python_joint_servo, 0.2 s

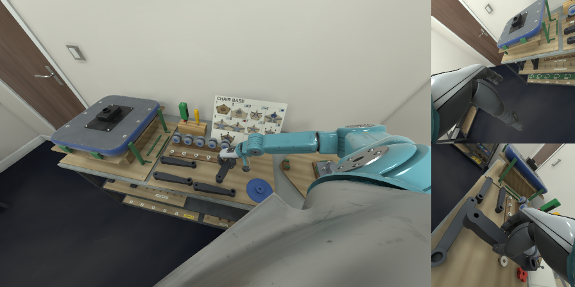R joints 21 67 -53 107 43 -32 20, 392 -309 119, -1 -1 -100, 89 46 -1, 26, tips 14 27 124, 22 68 125, 4 68 125. L joints -8 54 30 129 58 -88 17, 366 421 349, 0 0 -100, -100 0 0, 96, tips 15 12 123, 21 -106 124, 4 -106 125. Torso joints 444. Base. Head -34 48. Camera 96 -44 719, 55 -37 -74, -56 -83 0
right.servo_j([0.360, 1.162, -0.933, 1.874, 0.756, -0.566, 0.351])
right.gripper.move(0.026)
right.move_thumb(0.014, 0.027, 0.124)
right.move_index(0.022, 0.068, 0.125)
right.move_middle(0.004, 0.068, 0.125)
left.servo_j([-0.139, 0.945, 0.529, 2.260, 1.008, -1.545, 0.292])
left.gripper.move(0.096)
left.move_thumb(0.015, 0.012, 0.123)
left.move_index(0.021, -0.106, 0.124)
left.move_middle(0.004, -0.106, 0.125)
torso.move(0.444)
base.move(0.000, 0.000, 0.000)
head.move(-0.595, 0.838)

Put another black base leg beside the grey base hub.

right.servo_j([0.461, 1.279, -1.086, 1.819, 1.197, -0.405, -0.152])
right.gripper.move(0.012)
right.move_thumb(0.016, 0.053, 0.115)
right.move_index(0.020, 0.051, 0.120)
right.move_middle(0.004, 0.059, 0.122)
left.servo_j([-0.139, 0.946, 0.528, 2.259, 1.007, -1.544, 0.292])
head.move(-0.593, 0.838)
